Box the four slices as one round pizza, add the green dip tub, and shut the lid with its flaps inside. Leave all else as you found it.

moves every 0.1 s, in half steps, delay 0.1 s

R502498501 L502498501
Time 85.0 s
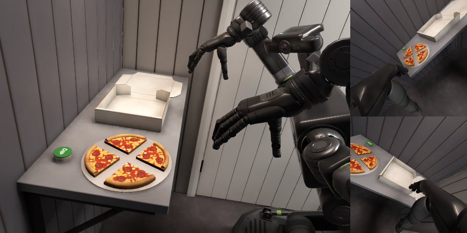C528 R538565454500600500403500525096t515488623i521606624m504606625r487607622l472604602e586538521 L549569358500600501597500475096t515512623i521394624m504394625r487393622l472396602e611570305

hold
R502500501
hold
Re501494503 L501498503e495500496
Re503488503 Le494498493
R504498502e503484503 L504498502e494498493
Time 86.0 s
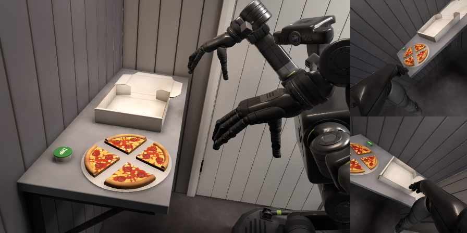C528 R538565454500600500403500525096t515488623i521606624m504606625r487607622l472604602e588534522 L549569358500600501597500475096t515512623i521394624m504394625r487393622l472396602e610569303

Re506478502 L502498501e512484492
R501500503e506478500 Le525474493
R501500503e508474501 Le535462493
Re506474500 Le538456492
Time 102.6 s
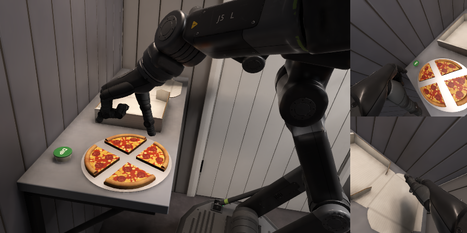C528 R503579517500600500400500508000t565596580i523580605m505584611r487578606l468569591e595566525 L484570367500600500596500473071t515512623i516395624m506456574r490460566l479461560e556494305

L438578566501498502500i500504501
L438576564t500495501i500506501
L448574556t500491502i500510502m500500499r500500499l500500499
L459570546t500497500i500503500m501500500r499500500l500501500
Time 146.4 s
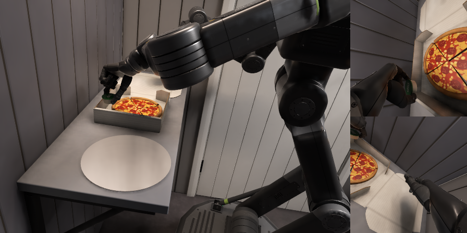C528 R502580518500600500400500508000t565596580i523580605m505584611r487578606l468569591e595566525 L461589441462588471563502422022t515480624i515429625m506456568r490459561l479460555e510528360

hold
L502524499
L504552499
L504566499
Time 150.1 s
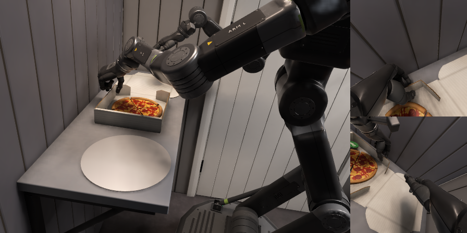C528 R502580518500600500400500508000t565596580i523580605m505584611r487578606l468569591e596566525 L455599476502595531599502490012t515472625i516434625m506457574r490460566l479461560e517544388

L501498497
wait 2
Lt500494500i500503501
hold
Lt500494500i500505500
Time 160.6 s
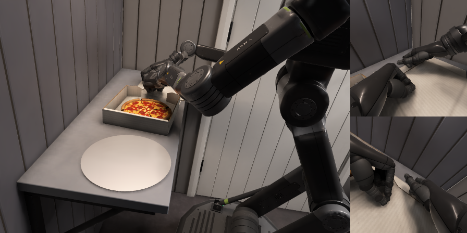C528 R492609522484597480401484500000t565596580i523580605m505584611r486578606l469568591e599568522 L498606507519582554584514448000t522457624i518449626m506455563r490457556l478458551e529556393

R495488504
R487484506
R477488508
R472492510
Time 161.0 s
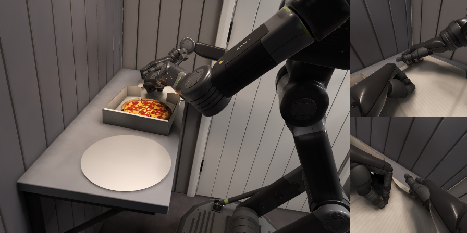C528 R490606523485597480401485500000t565596580i523580605m505582611r486579606l469568591e597568523 L498606507519582554584514448000t522457624i518448626m506455563r490457556l478458551e529556393

R465496510
R462498511m500501500
R462494511
R465484510m500502500
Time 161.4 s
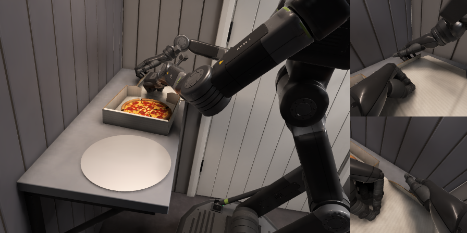C528 R483604524486597479401486500000t565596580i523580605m505583611r486579606l469568591e589566524 L498606507519582554584514448000t522458624i518449626m506455563r490457556l478458551e529556393

R477468508
R496452508m500501500e493496505
R521450512
R546460518
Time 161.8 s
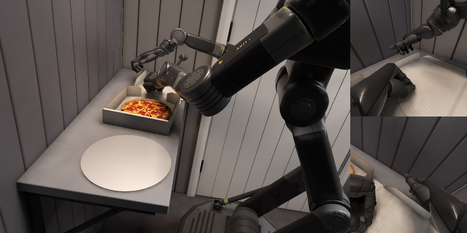C528 R482596526485597479401485500000t565596580i523580605m505584612r486579606l469568591e588565525 L498606507519582554584514448000t522458624i518449626m506455563r490457556l478458551e529556393

R561472523
R568476525
R553482520499500498500
R525490510
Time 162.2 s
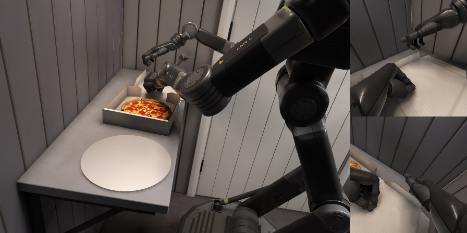C528 R495591531485597480401485501000t565596580i523580605m505584612r486579606l469568591e599565529 L498606507519582554584514448000t522457624i518449626m506455563r490457556l478458551e529556393

hold
R496502501
hold
hold
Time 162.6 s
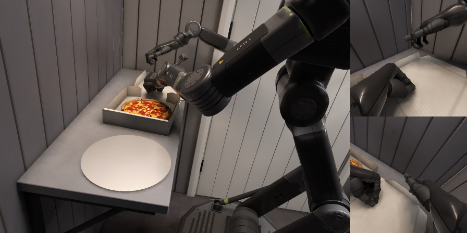C528 R495590531486597480401486501000t565596580i523580605m505584612r486579606l469568591e600565530 L498606507519582554584514448000t522458624i518449626m506455563r490457556l478458551e529556393

Rt506491506i499503506m500496499r501499499
Rt512464523i497511516m500481492r501488495l500496499
Rt496433539i494520518m500468480r501475486l503485493
Rt460412538i494520511m501466470r502466469l507475481
Rt445425522i495512503m501479473r503474467l509476474
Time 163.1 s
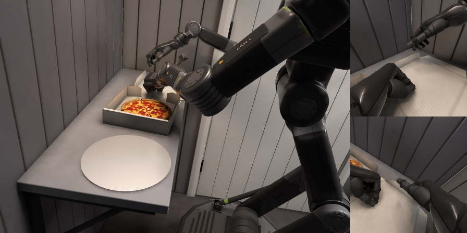C528 R495590531486597480401486501013t572550610i519598623m505559598r487560597l471558587e600565530 L498606507519582554584514448000t522458624i518449626m506455563r490457556l478458551e529556393

Rt457458507i497505500m500491483r502487476l508486477
Rt480479497i499501500m501497492r501496490l505496489 Lt495490496i501512495
Rt491492498r500499496l502499494 Lt495491495i501511495
R503504501500502500500t493502500i500498501r500500498l501500497 Lt495490496i501512495
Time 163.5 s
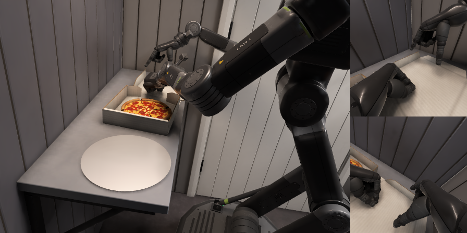C528 R495590531486597480401486501068t521491624i515605624m506544575r490540568l478539562e600565530 L498606507519582554584514448000t522458624i518449626m506455563r490457556l478458551e529556393

R538512493507514502500t495510501i500492502 Lt495490496i501511495
R576522482512524504500t498513501i500489502 Li501511496
R598528466514526510500t500510500i500488501 Lt495488497i501512496
R599528455512522517500t500506500i500489495 L504532494
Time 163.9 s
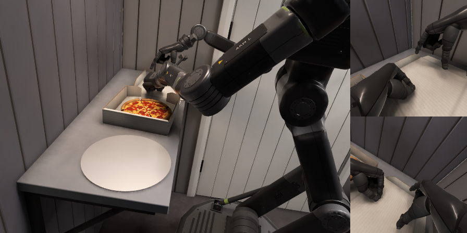C528 R505593529482597486402483511055t515499625i515596626m506543574r490540566l479539560e616569523 L497606507519582554584515448000t521458624i518450625m506455563r490457556l478458551e529556393

R594528442510514524500i500491491
R587528434511506530500t499500497i500490484
R578532433509500533500t500505493i501490486 Lt495491496
R568536440509498531500t500510486i501492491 Li502512496
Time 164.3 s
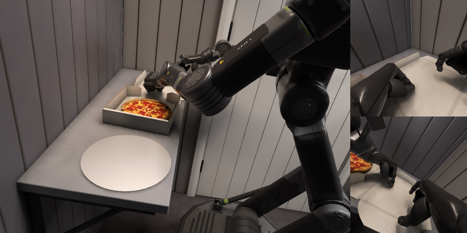C528 R525598519463593495408464517043t515504624i515581613m506543574r490540566l479539560e644567506 L498606507519582554584515448000t521456624i517449626m506455563r490457556l478458551e529556394

R542542462505500520500t501511484i501497497
R516548484501500508500t500510488i500498500 Li502513495
R497550497t499499502i500497499m500500499 Li502512496
R492548503t499497502i500499500m500501500 Lt495495498i501508497m500500501
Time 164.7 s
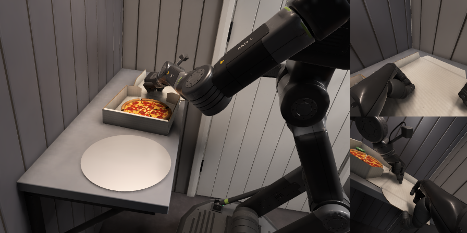C528 R533606512451587497414452516027t516517608i516575608m506543574r490540566l479539560e652563503 L498606507519582554584515448000t521457624i517449625m506455563r490457556l478458551e529556394

R483532506t500502498 Lm500501502r500501502l501501502
R473514507t500502497i500499500 Lt495489496i502512495r500501501l500501501
R468500507t500500497i500501500 Lm501500500
R471494508t501502498m500499500 Lm500499499r500499499l500500499
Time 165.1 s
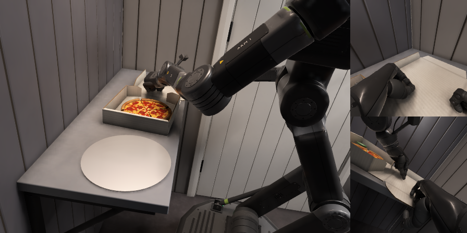C528 R529612513451587497413452516026t515517609i516574608m506544574r490540566l479539560e648566504 L498606507518582554584515448000t521458624i517449625m506456565r490458557l478459552e529556394

R479484507i500501500 Lm500499498l500499499
R489476504t500499501i500499500 Lr500499499
R492472503t500501499i500499500
R489472504499500498500t501502498i499500500 Lr500500499
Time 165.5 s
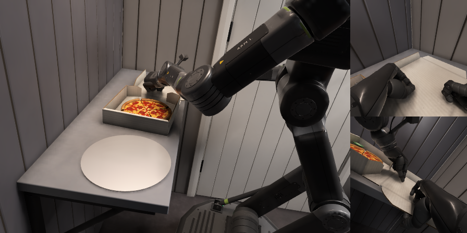C528 R526609514452588497413453516027t516516608i516574607m506543574r490540566l479539560e646566504 L498606507518582554584515448000t521458624i517449625m506455563r490457556l478458551e529556394

R480474505498500494500t502504497i500501500e482510489
R473476507497500492500t501505497
R465478508497500491500t500506497
R461480509498500488500t500506497
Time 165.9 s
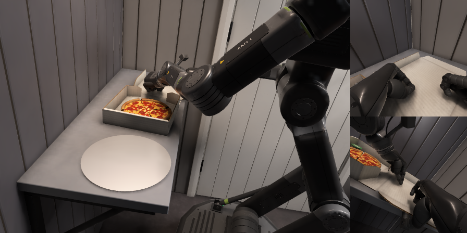C528 R524605514455589496411456516027t517516607i516575608m506543574r490540566l479539560e641569502 L498606507518582554584515449000t521457624i517449625m506455563r490457556l478458551e529556394

R461486509498500488500t500506497
R461492509497500486500
R463494509495502487500
R466496505496502489500
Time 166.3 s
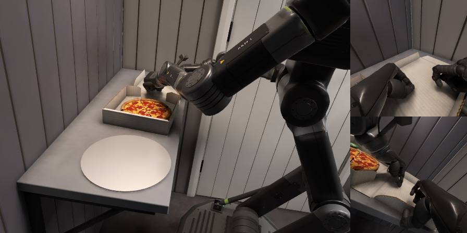C528 R518604515464593494408465516025t517518607i516575608m506543574r490540566l479539560e633572503 L497606507518582554584515449000t520457624i516448626m506455563r490457556l478458551e529556394

R476498504
hold
Rt500502499
R494502502
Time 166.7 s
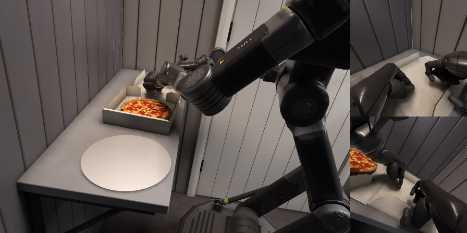C528 R515603515467594494407469518022t518521605i516575608m506543574r490540566l479539560e629572503 L497606507518582554584515449000t520457624i516448626m506455563r490457556l478458551e529556394

Rt500501500
R489506504499498496500
R479514507499498492500t500500501
R472520510499498490500t500499500
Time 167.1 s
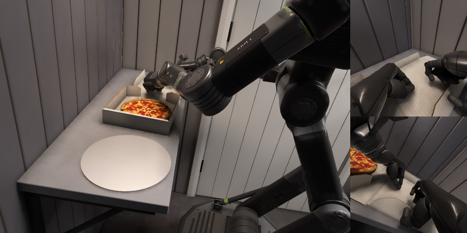C528 R514603516468595493406470517022t518521605i516575608m506543574r490540566l479539560e627573504 L497606507518582554584516449000t520456624i516447626m506455563r490457556l478458551e529556394

R473524507t500499500
R480526505498500494500t499499500
R487528505498500494500t499499501
R489522504t500499501
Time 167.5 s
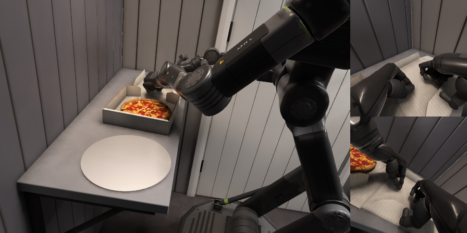C528 R510607516473596492405474517024t518520605i516575608m506543574r490540566l479539560e622573505 L497606507518582554584515449000t520456624i516447626m506455563r490457556l478458551e529556394

R494518502
hold
hold
R496518501
Rt499499501
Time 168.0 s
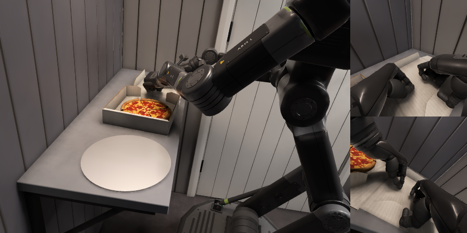C528 R510608517474596492405476517024t519520606i516575608m506543574r490540566l479539560e621573506 L497606507518582554584516449000t520456624i516447626m506455563r490457556l478458551e529556394

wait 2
Rt499499501
hold
R496520501t498498501
hold
R498514501 L504528492
R500504500t498499501 L504516492
R504494501 L502506495e492496496
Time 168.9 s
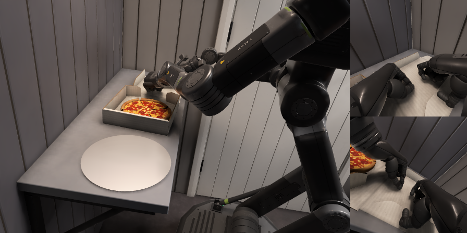C528 R509608517474596492404476517025t518519606i516575608m506543574r490540566l479539560e621574506 L497606507518582554584515449000t519456623i516447626m506455563r490457556l478458551e529556393

R512484498 L502494495
R520480495t499500501 L501482491495498498500t497497499i502509497m500500501r500500501
R525482493 L497468486494498496500t496520504i499485503m500499503r500502503l501500501
R531486491 L494462483492498496500t496546502i497457500m500503508r500501505l501501504
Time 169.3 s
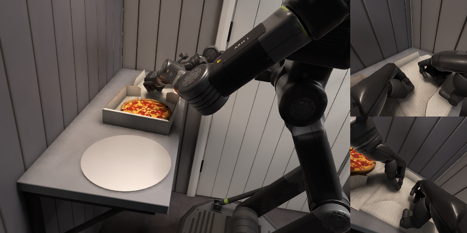C528 R511604517474596492405475517025t517519607i516575608m506543574r490540566l479539560e624573505 L498604506519584552585512449000t519457624i516447626m506455563r490457556l478458551e527555392

R537490489 L492462484492498496500t497553499i498450498m500501508r500502505l501502505
R535486490499500498500 L492462484492498496500i500463495m500501504r500501504
R527478493500500494500t500500499 L492462484492498496500m500500504r500500502
R517464494498500488500t499501499 L492462484492500494500m500500503r500500502l500500502
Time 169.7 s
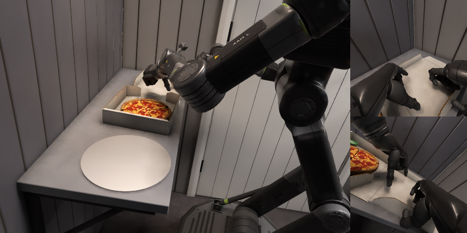C528 R518601515475596492404476517025t517518607i516575608m506543574r490540566l479539560e630572505 L497596503521586547586507450067t515509624i515398625m506456571r490459562l478460556e523551389

R507456495497500484500 L492466484494498494500i500496499r500500502e476474491
R502460499497500486500 L494472487494498496500r500500502l500500502e481478494
R500478500 L500484494r500500502
hold
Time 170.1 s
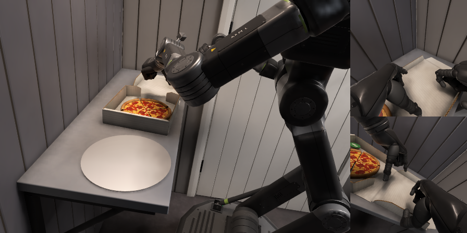C528 R520594515484598491403485517024t516519606i516575608m506543574r490540566l479539560e626572507 L496590500523587544587502451071t515512623i515396624m506456574r490459564l478460558e519547388

hold
L499500498l501501501
L499500498
hold
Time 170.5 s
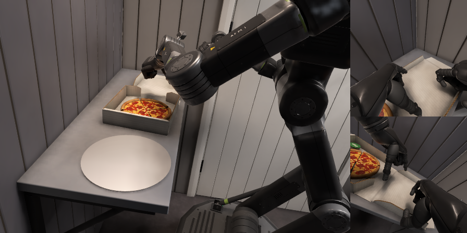C528 R520594515484598491403486517024t516519606i516575608m506543574r490540566l479539560e626572507 L496590500523587544587502450071t515512623i515396624m506456574r490459566l479461560e519547388

R499498496 L499500498
R500498494
L499500498
hold
hold
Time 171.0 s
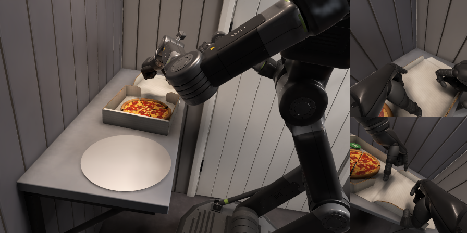C528 R520594515484598491403486517024t516519606i516575608m506543574r490540566l479539560e626572507 L496590500523587544587502450071t515512623i515396624m506456574r490459566l479461560e519548388

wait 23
B498501496
B491505484
B481510467
R504496494500500500500 B472515451
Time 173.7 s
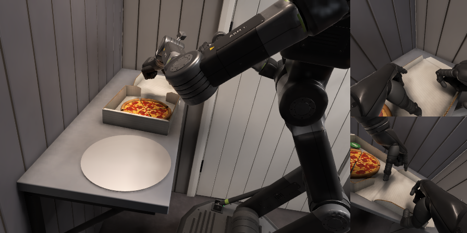C528 R524594516484598491403486520024t516519606i516575608m506543574r490540566l479539560e632572503 L498591502525587543585501448071t515512623i515396624m506456574r490459566l479461560e520548388

B464519439
B460522431
B459523429
B462522432
